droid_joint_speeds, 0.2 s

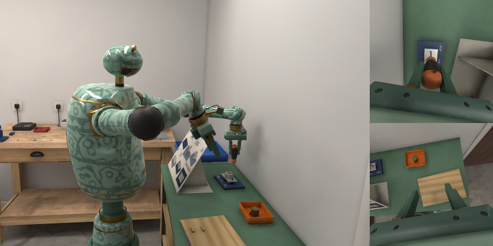R joints 110 57 -93 129 108 -94 -93, 438 -200 353, 46 12 -88, 25 -97 0, 59. L joints 81 31 -75 60 114 -110 -23, 590 265 200, 1 -4 -100, -100 -8 0, 32. Torso joints 428. Base. Camera 343 -1260 686, -2 98 -21, 100 2 4

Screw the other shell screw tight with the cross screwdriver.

[-0.02, 0.00, -0.01, 0.00, -0.03, 0.01, 0.00, 0.47, -0.03, -0.16, 0.12, -0.30, 0.05, -0.24, -2.17, 1.00, 0.007, 0.000, 0.000, 0.00]
